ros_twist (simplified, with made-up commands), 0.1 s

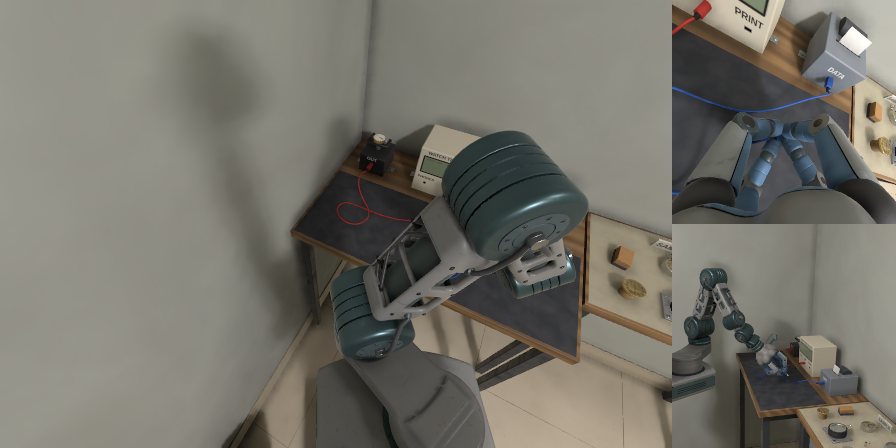R 407 -272 880, 54 -44 -71, -73 -67 -14, 2, tips 0 -13 156, 9 0 154, 0 7 154, -17 0 157. Base. Camera 15 161 1513, 61 -2 -79, -3 -100 0

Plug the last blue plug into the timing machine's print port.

twist: {linear: {x: 0.110, y: 0.027, z: -0.007}, angular: {x: 0.12, y: -0.60, z: 0.27}}
gripper: {position: 0.000}
thumb: {thumb_x: 0.000, thumb_y: 0.000, thumb_z: 0.000}
index: {index_x: 0.000, index_y: 0.000, index_z: 0.000}
middle: {middle_x: 0.000, middle_y: 0.000, middle_z: 0.000}
ring: {ring_x: 0.000, ring_y: 0.000, ring_z: 0.000}
cmd_vel: {linear: {x: 0.000, y: 0.000}, angular: {z: 0.00}}
